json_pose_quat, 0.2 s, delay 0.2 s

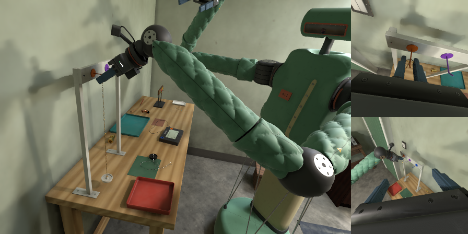R 603 -319 729, 87 22 -44, 33 -93 18, 110. L 993 -135 466, 64 -46 -62, -58 -81 0, 19. Camera 1075 489 642, -45 -78 -43, -89 45 12
{"right": {"position": [0.603, -0.319, 0.729], "rotation": [0.011, -0.826, -0.192, -0.530], "gripper": 0.110}, "left": {"position": [0.993, -0.135, 0.466], "rotation": [0.133, 0.857, -0.274, 0.415], "gripper": 0.019}}

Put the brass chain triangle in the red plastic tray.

{"left": {"position": [0.990, -0.133, 0.468], "gripper": 0.015}}
